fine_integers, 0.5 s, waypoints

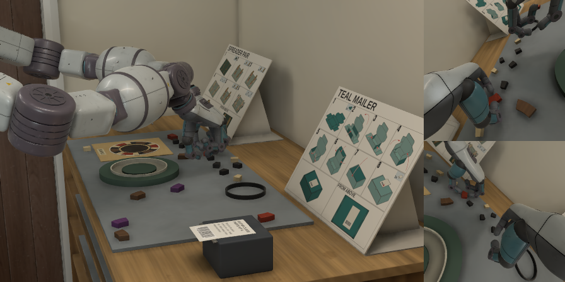R 790 48 955, -1 -1 -100, 88 48 -1, 4, tips 24 41 133, 27 76 136, 9 55 93. L 830 267 909, 0 1 -100, -83 56 0, 14, tips 24 -34 133, 26 -82 135, 8 -54 93. Base. Camera 610 -1756 1506, 11 96 -27, 99 -12 -2
79004,4801,95490,-16019,-27014,222,418,2429,4051,13324,2680,7555,13561,878,5463,9268,82966,26730,90947,-14640,27734,110,1369,2438,-3396,13330,2571,-8214,13495,839,-5397,9334,0,0,0

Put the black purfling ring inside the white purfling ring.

90314,-3249,93310,-8565,-30345,-10,414,2464,4065,13366,2681,7559,13557,879,5476,9205,82908,26779,90868,-14643,27747,109,1406,2433,-3422,13328,2591,-8167,13497,839,-5405,9352,-9,3,0
